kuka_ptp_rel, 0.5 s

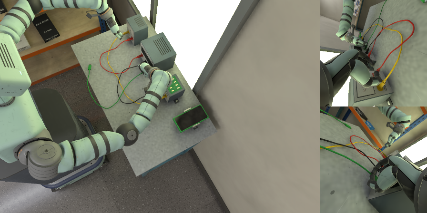R joints 74 22 -46 52 124 -79 -47, 595 23 838, 1 23 -97, -10 97 22, 0, tips 15 32 89, 17 45 91, 5 33 54. L joints 53 63 -35 90 120 -71 -53, 577 247 880, 37 -4 -93, 0 100 -4, 9, tips 14 -24 91, 14 -55 92, 5 -37 62. Torso joints 193. Base. Camera 311 -462 1971, 23 24 -94, 87 -48 9

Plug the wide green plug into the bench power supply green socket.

R: PTP_REL {A1 -1.13, A2 -0.16, A3 1.93, A4 -0.55, A5 1.55, A6 0.04, A7 -2.55}
R: GRIP(0.5)
L: GRIP(9.6)
